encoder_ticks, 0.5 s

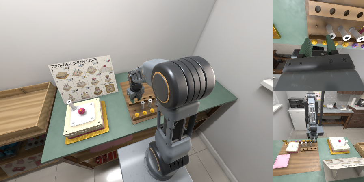R joints -2 8 125 1 47 -14, 410 12 134, 0 1 -100, 27 -96 -1, 43. Torso joints 457. Base. Camera 14 141 683, 63 -21 -75, -32 -95 0
2027,2139,3472,2054,2580,1884,43,457,0,0,2048

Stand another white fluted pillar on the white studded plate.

2115,2157,3493,2053,2542,1812,43,457,0,0,2048
